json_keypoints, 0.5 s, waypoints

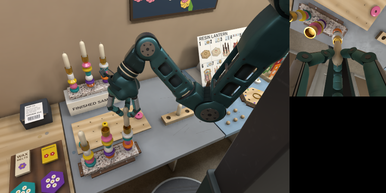R 149 335 260, 0 -1 -100, 31 -95 1, 15, tips 0 -16 151, 13 8 151, -14 8 151. Base. Camera -283 315 730, 73 -7 -68, -7 -100 3
{"arm": {"points": [148.9, 336.4, 379.7, 144.0, 351.8, 259.5, 154.8, 318.8, 259.9], "thumb": [0.0, -16.1, 151.0], "index": [13.2, 7.6, 151.1], "middle": [-13.6, 7.9, 151.2]}, "base": [0.0, 0.0, 0.000]}

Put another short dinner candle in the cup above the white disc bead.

{"arm": {"points": [149.0, 336.8, 356.1, 146.6, 345.4, 236.0, 152.8, 326.1, 236.2], "thumb": [0.0, 0.9, 142.0], "index": [-6.8, -5.4, 138.1], "middle": [6.4, -6.2, 137.2]}, "base": [0.0, -0.1, 0.000]}
